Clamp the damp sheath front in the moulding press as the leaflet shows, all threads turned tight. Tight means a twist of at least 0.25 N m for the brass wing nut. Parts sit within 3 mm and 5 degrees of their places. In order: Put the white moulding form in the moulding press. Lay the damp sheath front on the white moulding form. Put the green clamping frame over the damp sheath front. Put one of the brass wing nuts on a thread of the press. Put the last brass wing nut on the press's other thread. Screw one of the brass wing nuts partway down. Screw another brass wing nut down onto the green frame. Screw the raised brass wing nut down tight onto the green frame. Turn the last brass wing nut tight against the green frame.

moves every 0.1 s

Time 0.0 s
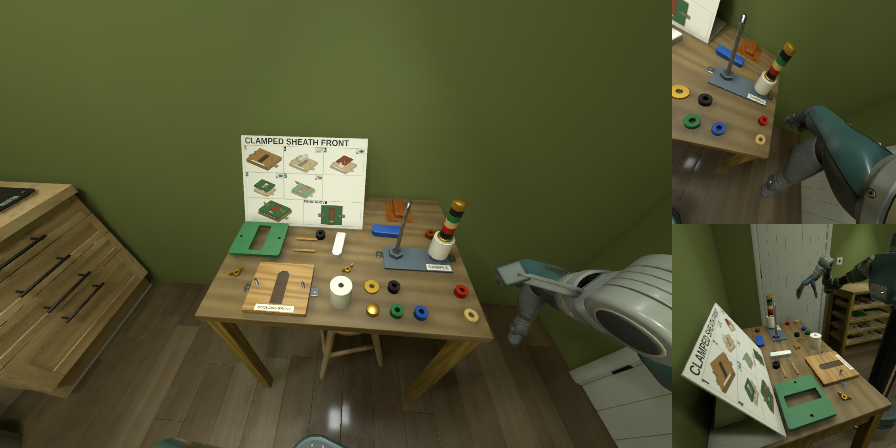C544 R576598300499600499534501594096t515488623i521606624m504606625r487607622l472604602e616594226

R499499500
hold
Ri501500500r500489501l500498501
R498500499i502500500m501500500r500458494l502476507
Rm502500500r502436467l506446496
Rm502500500r503449447l507439468
Ri501500500r502476456l504462454
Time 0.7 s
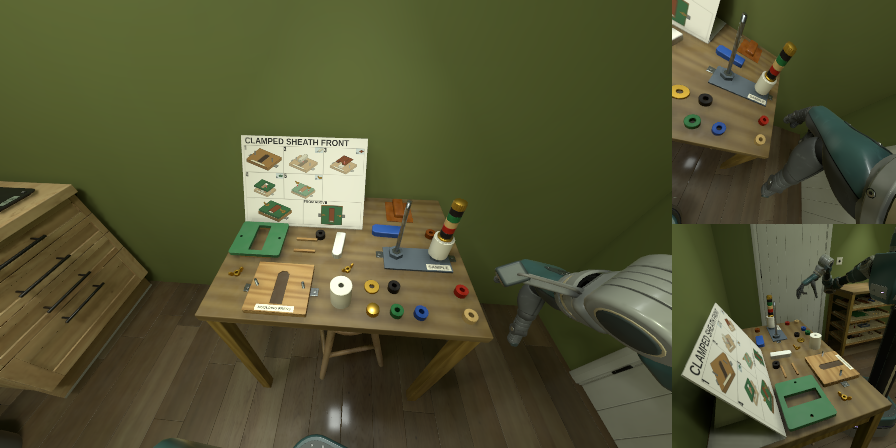C544 R576598299499600499534501594096t515488623i523606624m506606625r489543591l477551598e616594226

Rl502488463
Rl500500483
Ri500498501r500501495l501500494
R499492499t500506501i500491501m500494500e503493501
R498481499t500511501i500486501m500488500e507483505
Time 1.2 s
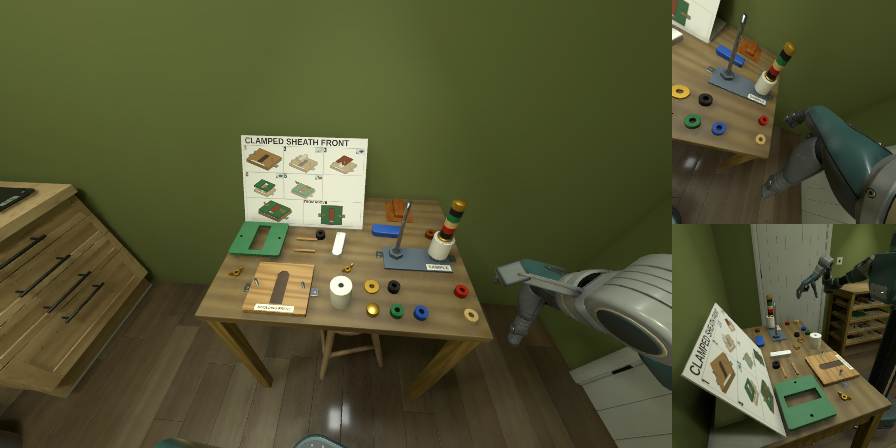C544 R576597299499600499534501594096t515489623i524602625m506605625r490540567l479539560e616593226

R498469500t500511501i500488500m500488500e511470509
R498459500t500513500i500490499m500488500e513459510
R499460500t500513500i500489500m500488500e511460508
R498469499t500513500i500488500m500488500e508469503
R498482499t500512500i500494500m500488500e504481500
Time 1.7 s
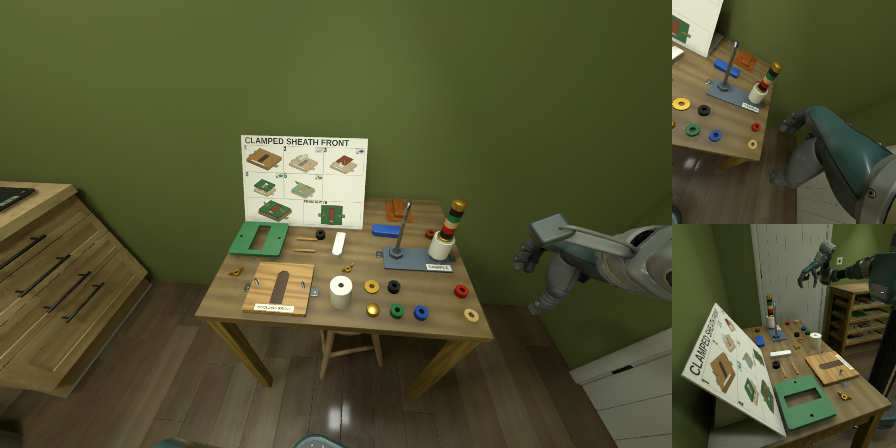C544 R576580299500600499534501594059t515509624i524582625m506585625r490540566l479539559e621576231

R499492499t500504500i500495500m500495500
Rt500503500i500497500m500495500
Rt500499500i500499500m500499500
R498499500t500508499i500496500m500495499r500500499l500500499
Rt500502500i500499500m500499500r500499500l500501500
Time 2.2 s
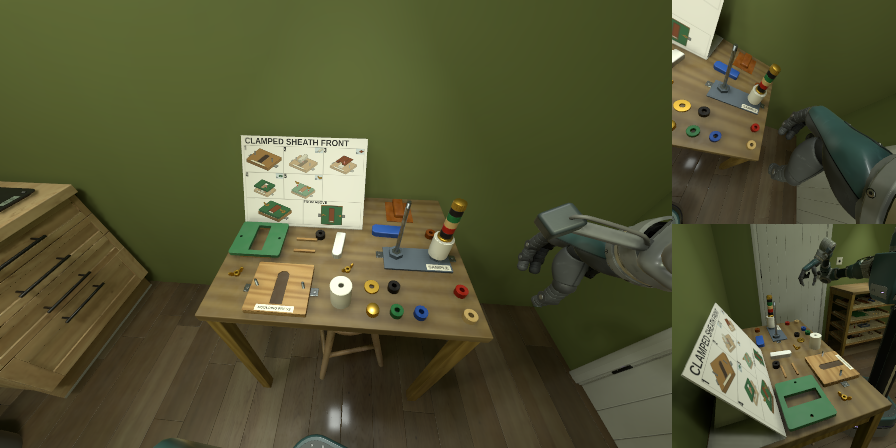C544 R576578299499600499534501594046t515516624i523577625m506577625r490540566l479539559e621574232

Rt500506500i500497500m500497500r500500499 B500500501
Rt500499500i500501500m500501500r500500501l500500501 B501498507
Rt500499500r500501500 B503494517
B506489529
B509485541
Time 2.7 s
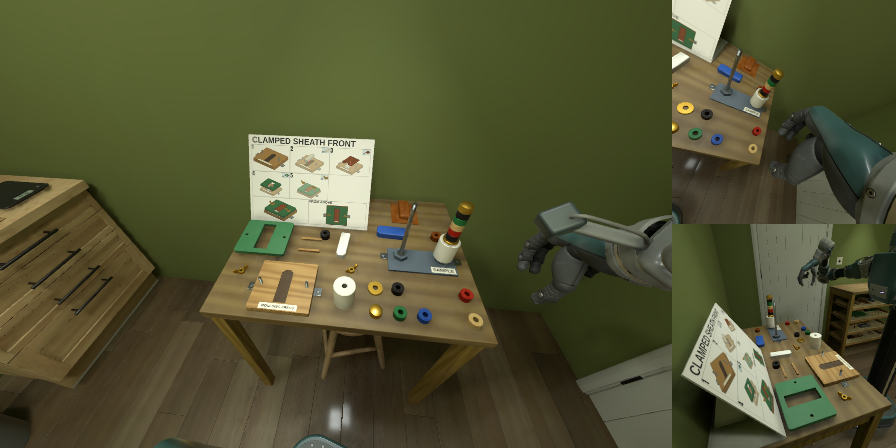C544 R576578300500600499534501594043t515518624i523576625m506576625r490541566l479539560e622574232

B511482551
B513479560
Rr500499500 B515476567
B516474574
B517473578
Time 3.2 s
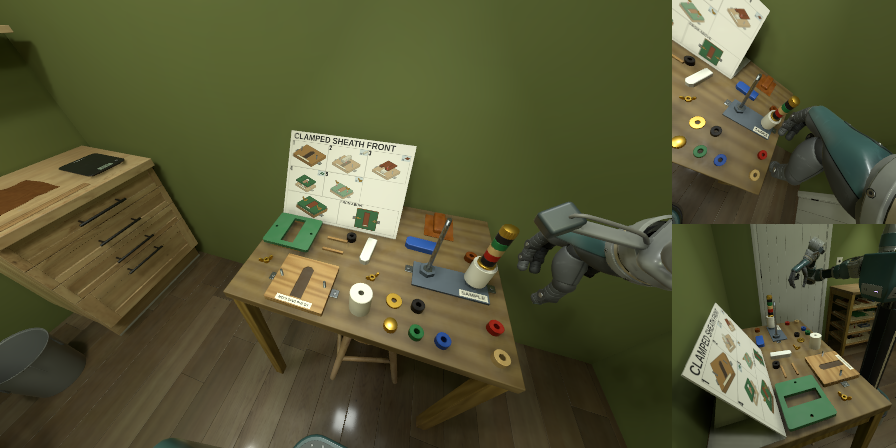C544 R576578300499600499534501594044t515518624i524576625m506576625r490540566l478539560e622574232

B518473581
B518472582
B518472582
B517473579
B516475574
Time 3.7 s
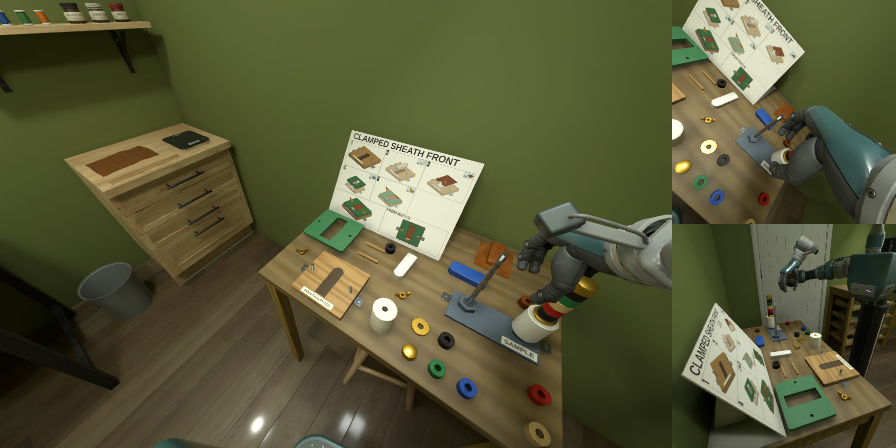C544 R576578300499600499534501594044t515518624i524576625m506576625r490540566l478539560e621574232

B515477568
B513479561
B511482552
B509485542
B506489531
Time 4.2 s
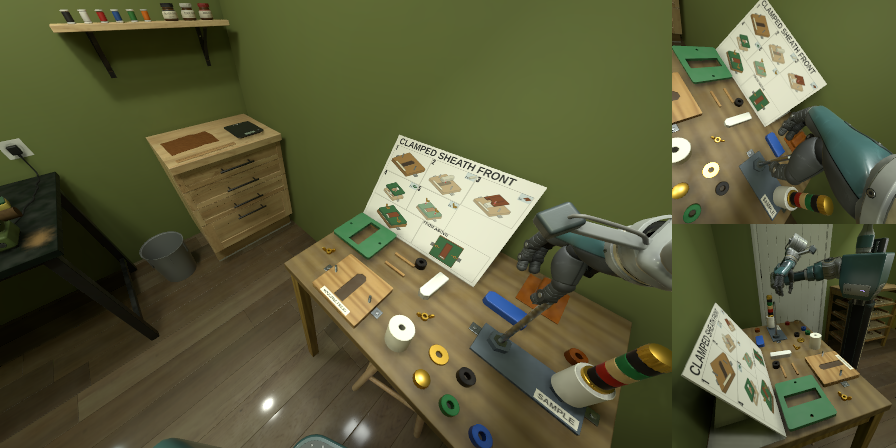C544 R576578299500600499534501594044t515518624i524576625m506576625r490540566l478539560e621574232

B504493520
hold
hold
hold
hold
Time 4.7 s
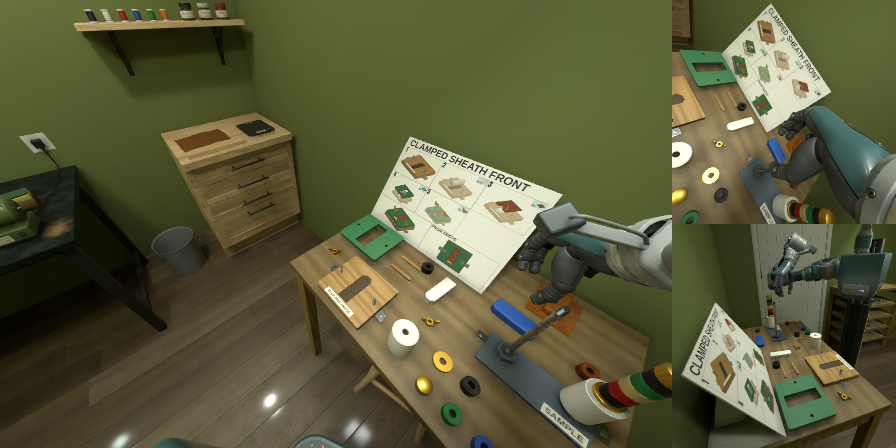C544 R576578299500600499534501594044t515518624i524576625m506576625r490540566l478539560e622574232

hold
R498504505500508499500e499497507
R495509510500516499500e497493517
R493514515499523499500e496491525
R493517518499527499500e495483528
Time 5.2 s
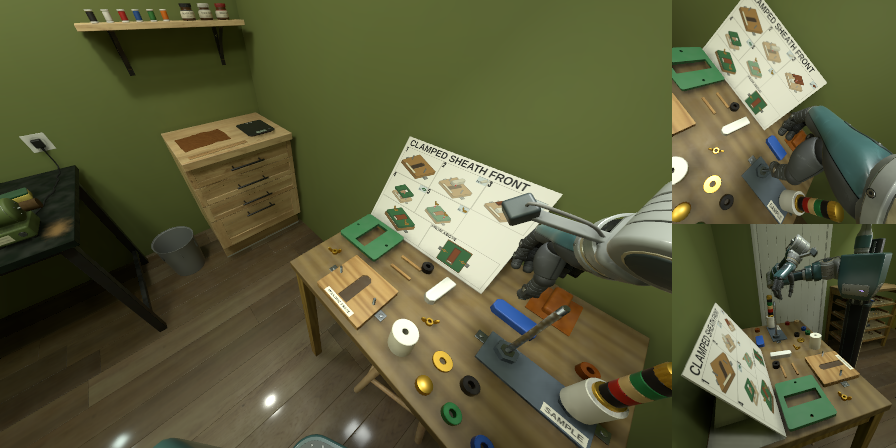C544 R575582303500600499552501585044t515518624i523576625m506576625r490540566l478539560e620572239

R493519520499530498500e495466528
R494519520499531498500e494454528
R494519520499532499500
R493522521498534499500e483459535
R493524522498536499500e476462539
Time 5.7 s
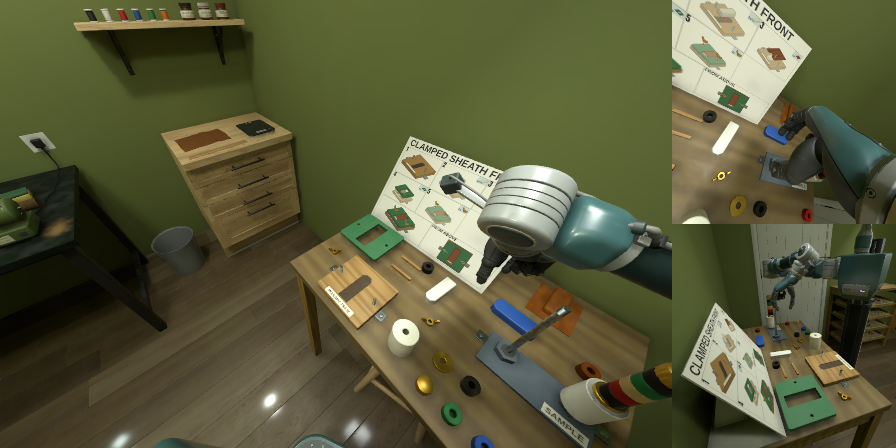C544 R572592314501600495590501544044t515518624i523576625m506576625r490540566l479539560e614552256

R494525522498538499500e472470539
R494527521498538500500e471487538
R494528521498537500500e471493535
R494530520497537500500e469493533
R495532518497537500500e469495530
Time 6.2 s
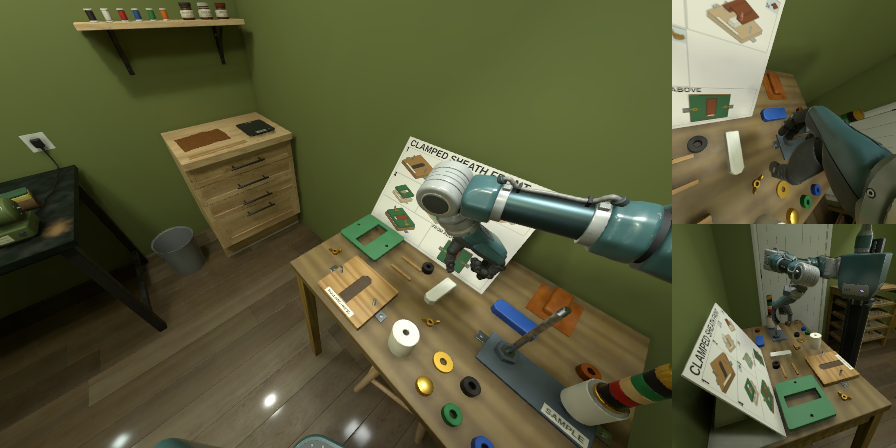C544 R570607325498600491598500478044t515518624i523576625m506576625r490540566l478539560e599543274

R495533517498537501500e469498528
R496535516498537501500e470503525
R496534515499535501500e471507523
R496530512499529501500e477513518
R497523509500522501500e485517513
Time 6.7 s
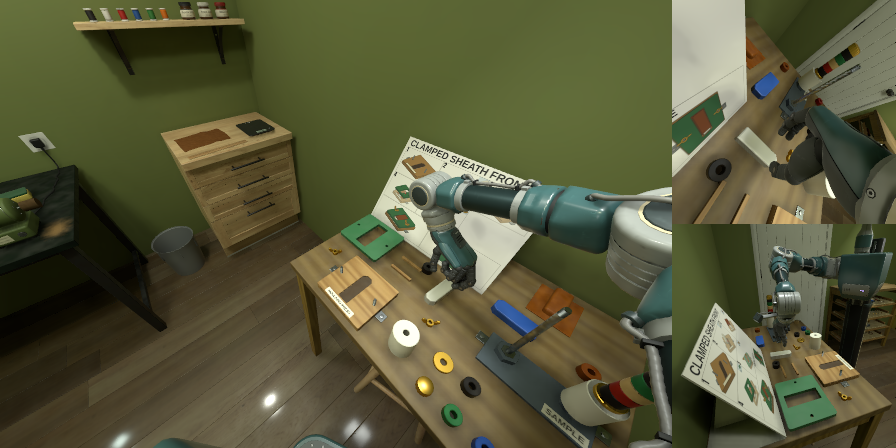C544 R568624333491599491566499425044t515518624i523576625m506576625r490540566l478539560e585545287

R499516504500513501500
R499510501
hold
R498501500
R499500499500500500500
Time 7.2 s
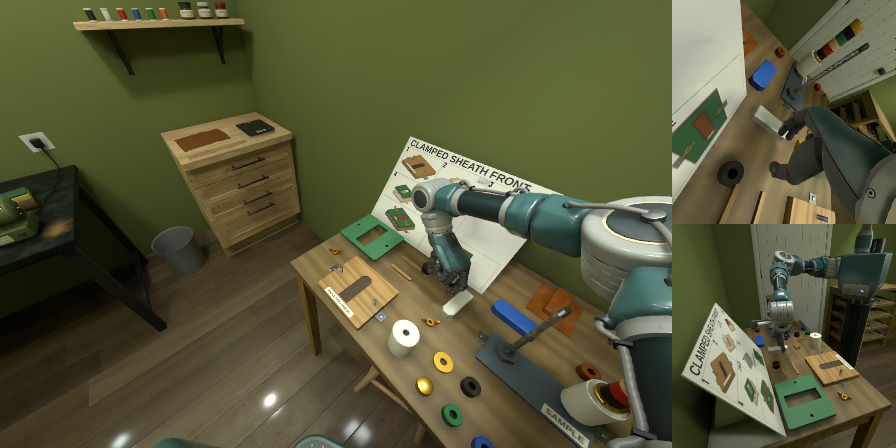C544 R568629334489599492557500418044t515518624i523576625m506577625r490540566l478539560e583549288

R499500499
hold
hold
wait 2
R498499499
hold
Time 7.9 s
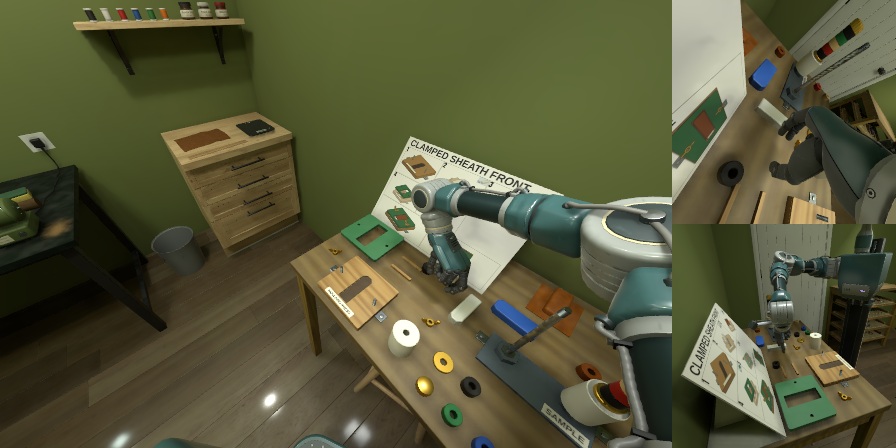C544 R568629334488599492557500418044t515518624i523576625m506577625r490540566l479539560e583549288

R498499499
hold
hold
R506499491
R515498482
R525496473500499500500
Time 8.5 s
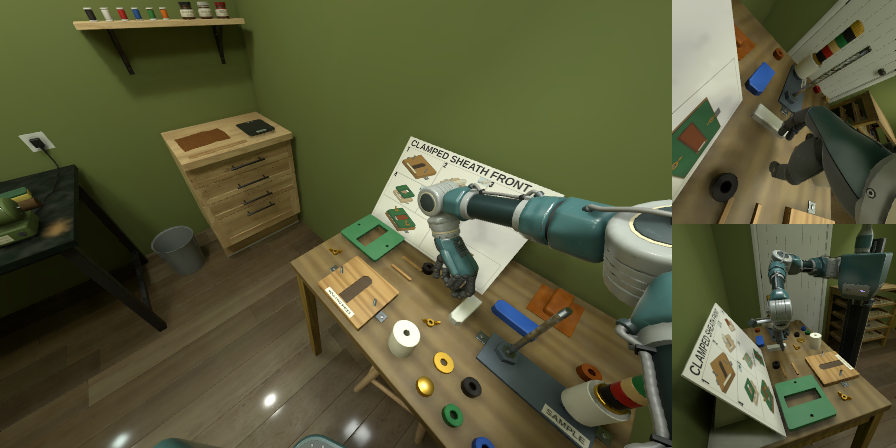C544 R572629329488599492557500418044t515518624i523576625m506576625r490540566l478539560e587548286

R528494470
R524495473e524490478
R517497481
R508500490
R502503496
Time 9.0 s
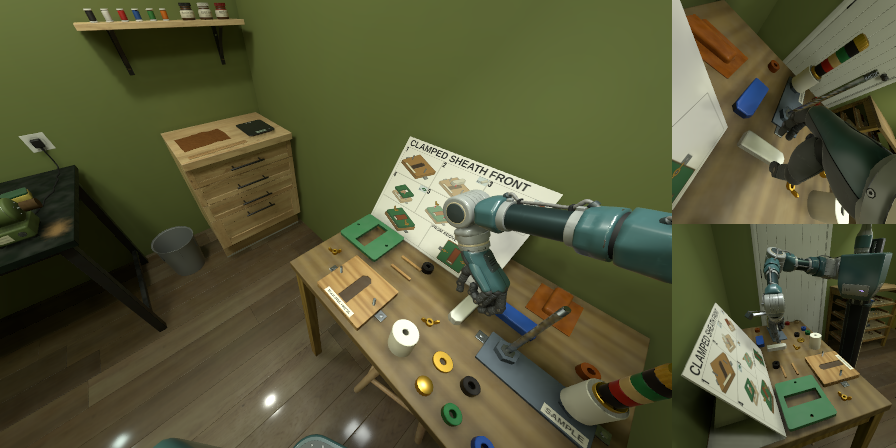C544 R581628320488599492558500418044t515518624i523576625m506577625r490540566l478539560e598544276

hold
R499502499
hold
hold
hold
R499507499
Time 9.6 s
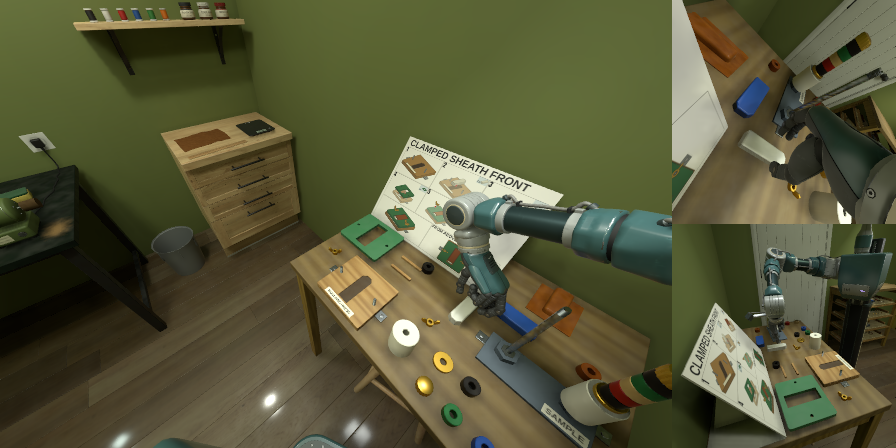C544 R581629320488599492557500418044t515518624i523576625m506577625r490540566l478539560e598545276

R500514499
R500519499
R500520499
R499518499
R499514499
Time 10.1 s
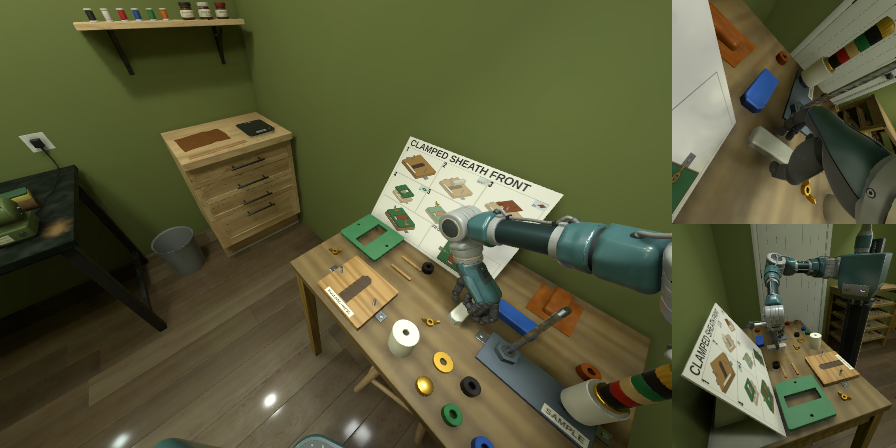C544 R582638319488599491557500418044t515518624i523576625m506576625r490540566l478539560e597550278

hold
R499502500
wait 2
Rt500502500i500497500m500498500
Rt500505500i500495500m500496500
Rm500496500
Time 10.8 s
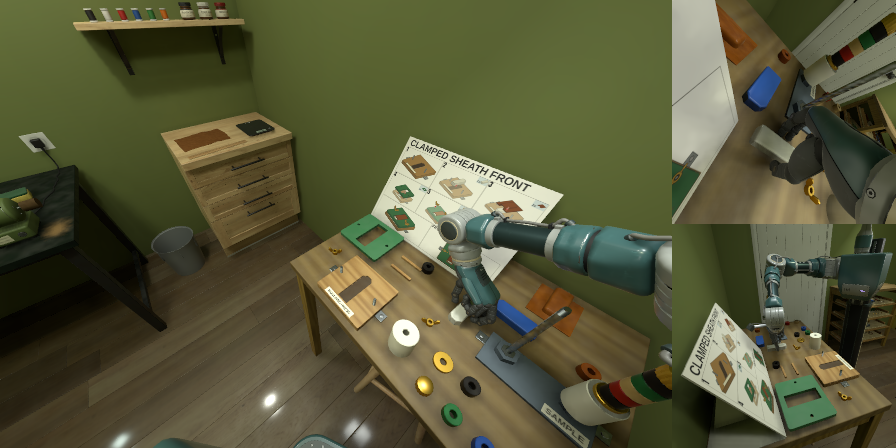C544 R582640320488599492558500418038t515520624i523573625m506574625r490540566l479539560e597551278

Rt500504500i500495500m500496500
Rt500503500i500495500m500496500
Rt500503500i500495500m500496500
Rt500504500i500495500m500496500
Rt500499500i500499500m500496500
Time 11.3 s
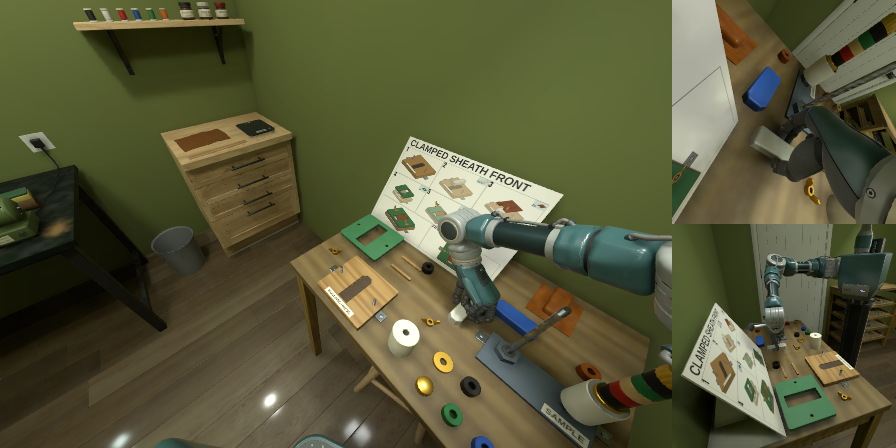C544 R582640320488599492558500418029t515524624i524567626m506568625r490540566l479539560e597551278

Ri500501500m500496500
Rt500505499i500497499m500499500
Rt501515497i499492498m500497498r500501498l500500498
Rt502523494i499489497m500493497r500500497l501500497
R498497499500498499500t502522494i499489497m500491497r500500497
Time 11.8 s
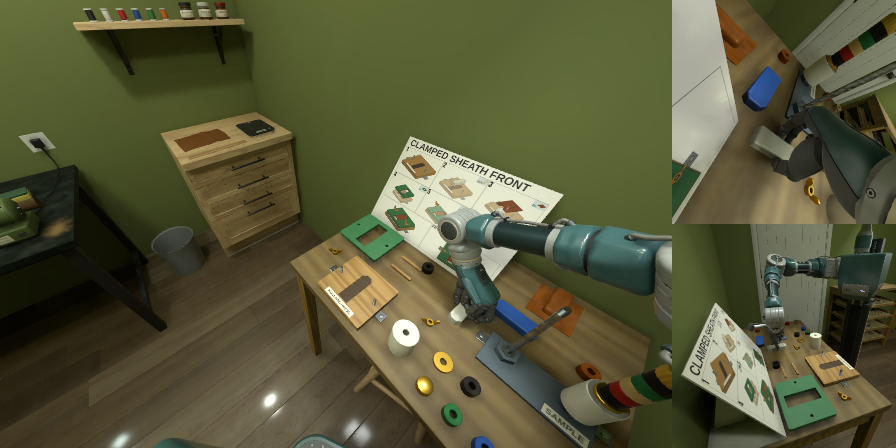C544 R582640320488599492558500418026t515525624i524566625m506567625r490540564l479539558e597551278

R498487499500492499500i498488497m500491497r500500497l501501497
R498478500500485500500i498488497r500500497e499481498
R494477501501478500500r500500497l501500498
R489481502500473500500r500500497l500500498
R486488502500469500500
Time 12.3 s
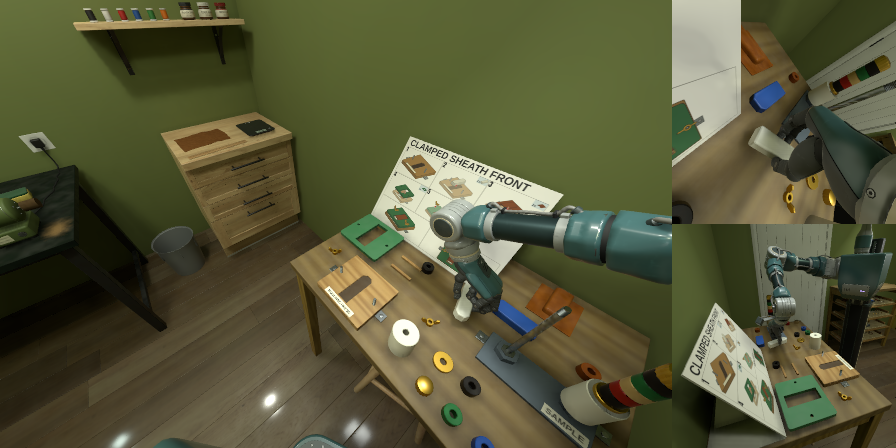C544 R579630320492599488582500443026t515525624i524566626m506567625r490540560l479540554e596543277

R484493503500468499500r500501497l500500498
R483495503500468499500
R483495503500468500500l500501498e495488501
R483495503500468500500e496488500
R483495503500468500500r500501499e497489499
